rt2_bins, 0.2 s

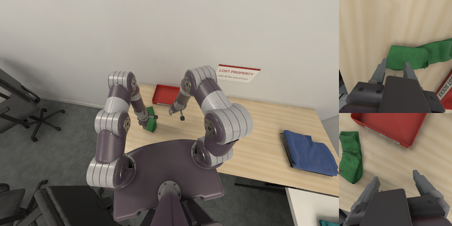R 419 -143 914, 27 2 -96, 24 -97 4, 94. L 387 101 834, 0 0 -100, 91 -41 0, 48. Base. Camera 7 -12 1665, 47 -9 -88, -18 -98 0

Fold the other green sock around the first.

0 128 128 128 128 128 128 0 116 132 127 128 127 125 125 128 128 128
